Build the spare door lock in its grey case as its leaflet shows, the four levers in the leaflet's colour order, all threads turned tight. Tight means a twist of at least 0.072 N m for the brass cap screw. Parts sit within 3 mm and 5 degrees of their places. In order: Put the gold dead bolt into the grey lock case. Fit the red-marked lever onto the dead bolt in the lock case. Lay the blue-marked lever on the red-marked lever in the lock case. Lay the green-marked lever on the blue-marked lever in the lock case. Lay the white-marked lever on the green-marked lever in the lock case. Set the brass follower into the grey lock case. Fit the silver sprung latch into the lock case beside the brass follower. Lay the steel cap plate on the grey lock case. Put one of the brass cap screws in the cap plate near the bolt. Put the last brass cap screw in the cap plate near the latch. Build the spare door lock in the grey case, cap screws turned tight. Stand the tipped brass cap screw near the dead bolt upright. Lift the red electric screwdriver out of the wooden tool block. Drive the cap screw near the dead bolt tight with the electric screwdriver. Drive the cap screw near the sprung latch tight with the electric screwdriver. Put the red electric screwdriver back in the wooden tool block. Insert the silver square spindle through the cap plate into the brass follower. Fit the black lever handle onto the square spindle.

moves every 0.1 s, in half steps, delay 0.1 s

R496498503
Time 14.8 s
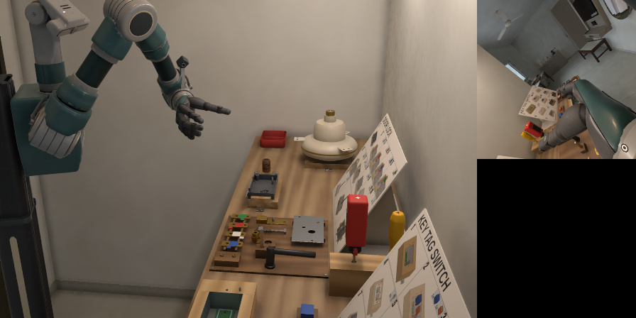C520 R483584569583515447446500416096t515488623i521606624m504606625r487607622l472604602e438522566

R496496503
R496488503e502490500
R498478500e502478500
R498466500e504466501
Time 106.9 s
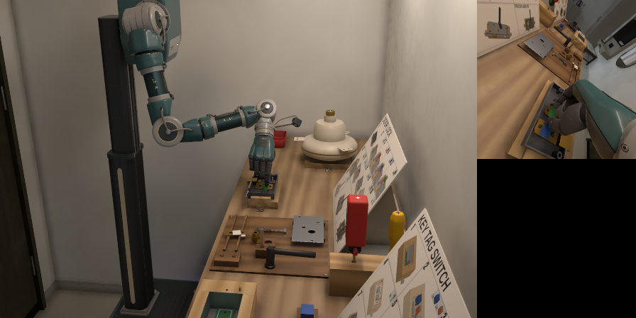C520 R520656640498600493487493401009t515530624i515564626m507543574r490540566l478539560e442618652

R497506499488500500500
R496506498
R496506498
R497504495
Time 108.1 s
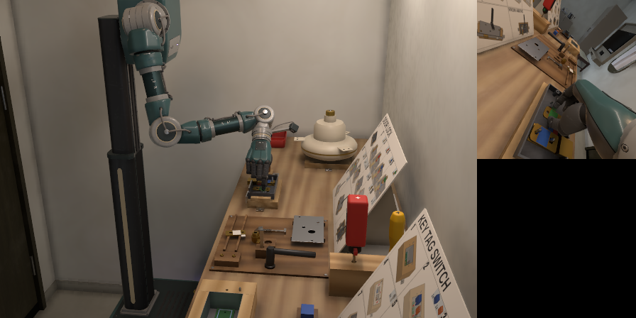C520 R517658637498599484487484402009t516530624i515564626m507543574r490540566l478539560e440618650

hold
R497500502498500501500
hold
hold
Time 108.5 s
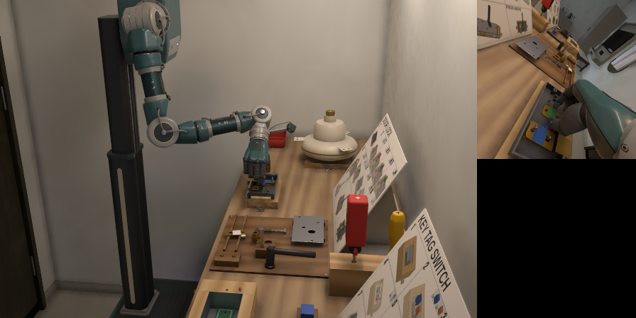C520 R515659637498599484487484402009t515530624i515564626m507543574r490540566l478539560e438619651

R496498498500504500500t499494500i500504500
R496498493500508500500t499493500
Rt499493500
R499500498
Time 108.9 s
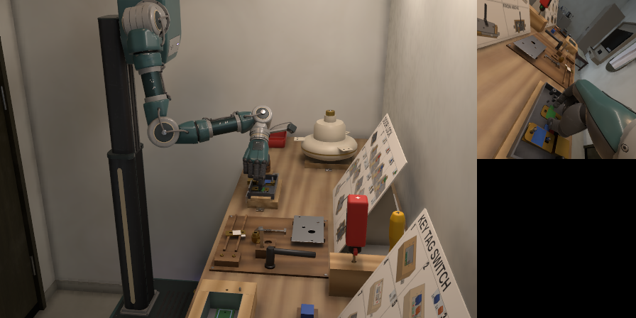C520 R515658636497599484484484403014t515526624i515567626m507544574r490540566l478539560e438619652

R497502499508504498500
R497506499517506497500
R497508499519506496500
R497508499514502496500t501498501
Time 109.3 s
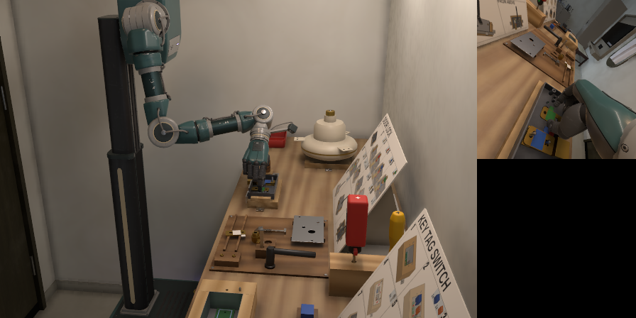C520 R515659636498599490481490402016t514524624i515568626m507544574r490540566l478539560e438619652

R497506502508500498500
hold
hold
Rt501500501i500496500
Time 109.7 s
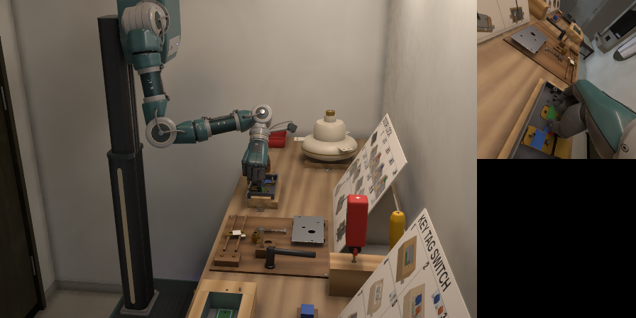C520 R515659636500600497480497402015t514525624i515568626m507544574r490540566l478539560e437619652

Rt501503501i500494500
R498504501t501504501i500494500
Rt501505500i501493500
Rt501507500i501493500
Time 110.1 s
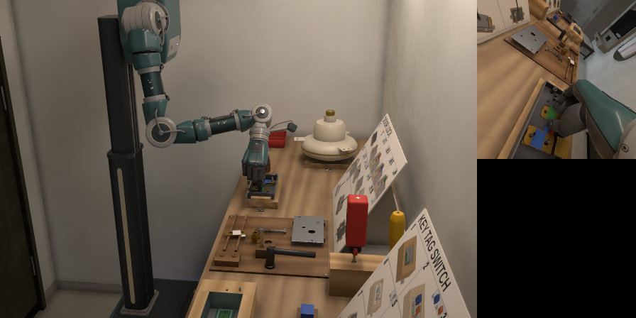C520 R515659636500600497480497402012t514527625i515564626m507544574r490540566l478539560e437619652

Rt501508499i500498499
Rt501508499
Rt501504499i501493499
Rt501508498i502488498m500500499r500500499l501500499
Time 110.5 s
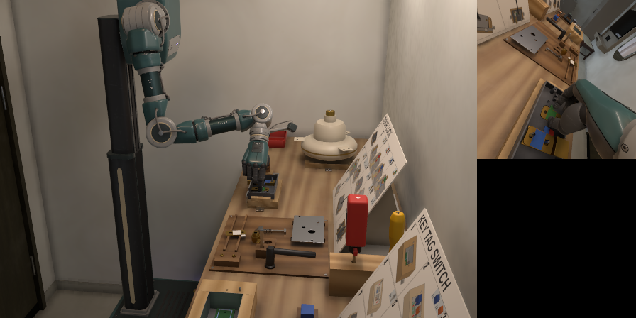C520 R515659636500600497480497402008t514531625i515564626m507544574r490540566l478539560e437619652

Rt502512497i503483496m500500497r500500497l501500497
Rt502513496
Rm500500497r500500497
Rm500500497r500500497l501501497
Rm500500497
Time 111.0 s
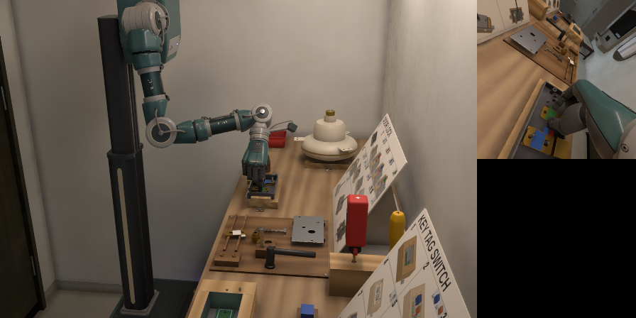C520 R515659635500600497480497402008t515530625i516562627m507544571r490540563l479539557e437619652

Rm500500497r500500497
Rm500500497r500501497l500500498
R498506504497500502500
R499508505490500503500m500500497r500501497l500500498
R500508507488500503500
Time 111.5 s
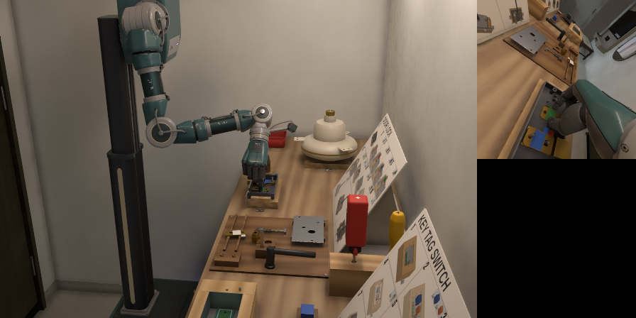C520 R515659635499600496480496402008t515530625i516562627m507544567r490540559l479540553e438619652

Rm500500497r500501498l500501499
R498508504497498502500
hold
Rm500501499r499501499l500501499
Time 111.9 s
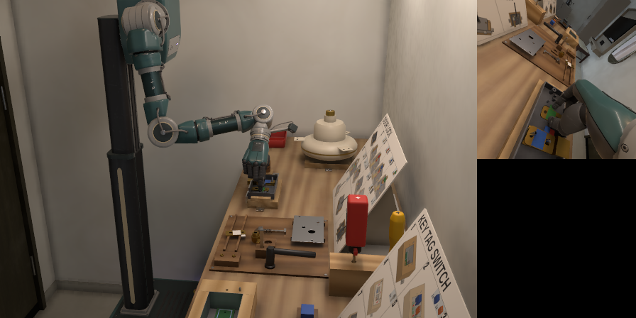C520 R515659636498600491480491403008t514531624i516562627m507544564r490541557l478540552e438619652

hold
R499502503
R500498504
R500494504
R500490504
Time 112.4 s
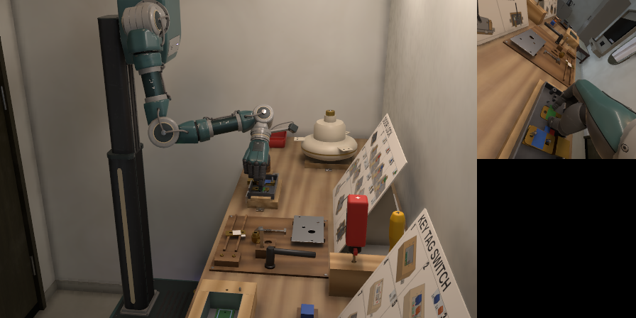C520 R515659636497600491480491402008t514530624i516562627m507545563r490542556l478541551e439619652

R501486502
R503484501
R503488501t500504499r500501500
Rt500495502i499504502m499499512r501498510l501498509
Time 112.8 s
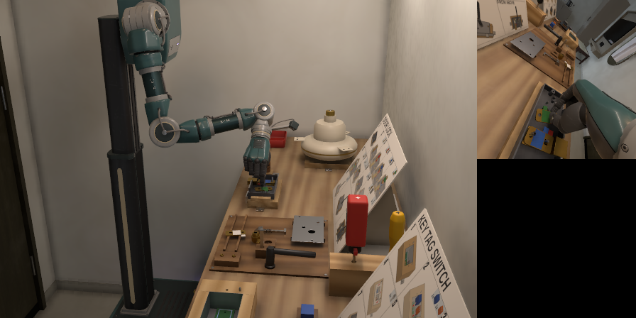C520 R516656636498600491480490402000t516539622i517550624m507545563r490542556l478541551e439619652

Rt499498502i499501502
Rt500500501
Rt500503501i500497500
R498498504500494500500t500496500i499509499
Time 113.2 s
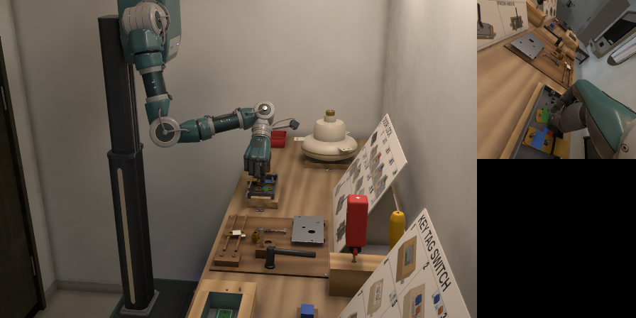C520 R516656636498600490480490402000t515537624i516552626m506544574r491540566l479539560e440619652

R496498505502484499500t500493500i499511500
R494500506504474500500
R494502506504470500500
R495502507504470500500e472496468
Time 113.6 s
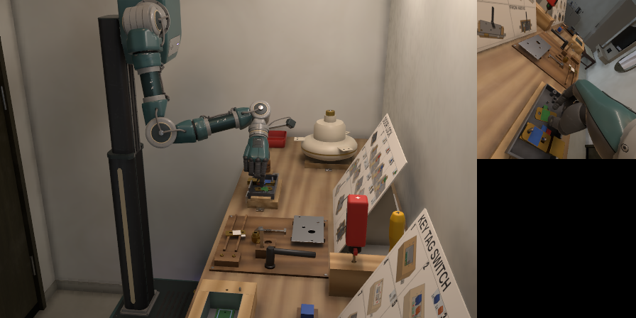C520 R515656637499600492493492401006t515532624i516562626m506544575r491540566l479539560e437618650

R495502507504472500500
R496504505504480500500
R498508504502490499500
R499510503
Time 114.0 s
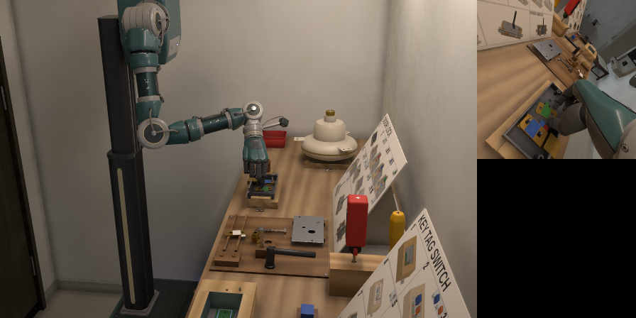C520 R515657637500600495509495401007t515531624i516562626m506544575r491540566l479539560e432618645

R498512504
R498510501500500500500
R498508501
R498504501
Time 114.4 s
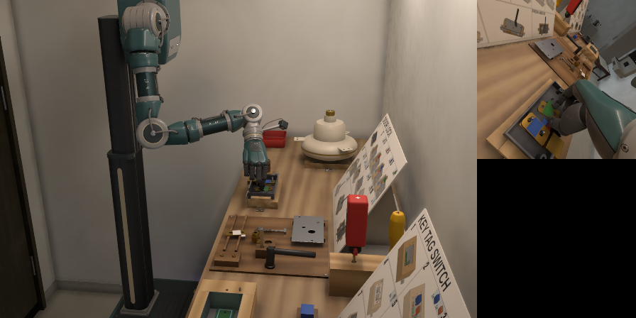C520 R515659637500600495510495401007t515531624i516562626m506544575r491540566l479539560e431618645

hold
hold
R498504501503500501500t500504501i500494500
Rt500504500
R498504501503500501500t500505500i500493500
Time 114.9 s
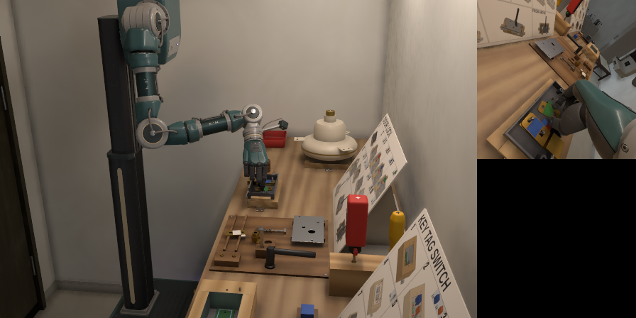C520 R515659637500600496510496401006t515532625i515561626m506544575r491540566l479539560e431618645

Rt500507499i500497499
hold
R498504504t500505500
Rt500502499i501492498m500500499l500500499
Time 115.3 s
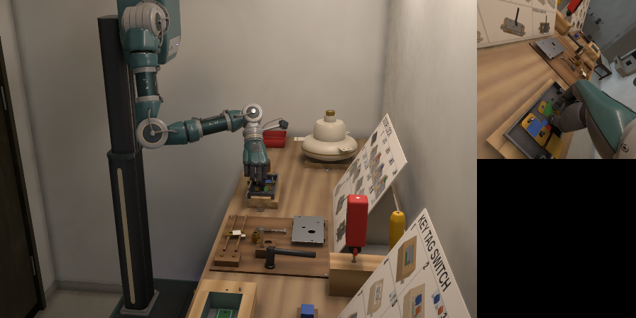C520 R515659637500600497510497401001t515536624i515560626m506544575r491540566l479539560e431618645

Rt501504499i502490498m500500497r500500497l500500497
hold
Rm500500497
R499502505m500500497r500500497l500500498
R500498504
